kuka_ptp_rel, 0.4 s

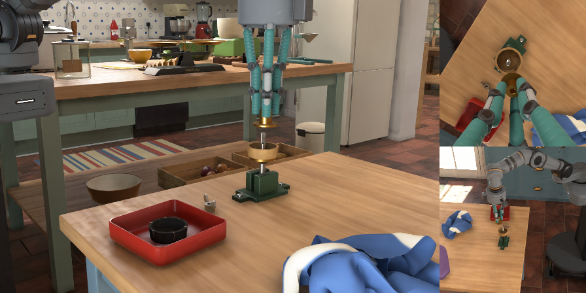R joints -22 -10 49 49 -30 98 22, 609 308 171, 0 0 -100, 36 93 0, 20. Torso joints 705. Base. Camera 1077 -346 314, -64 73 -26, 75 66 0

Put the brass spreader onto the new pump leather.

PTP_REL {A1 -1.01, A2 -2.20, A3 -1.01, A4 4.86, A5 2.17, A6 -5.11, A7 5.36}
GRIP(12.8)
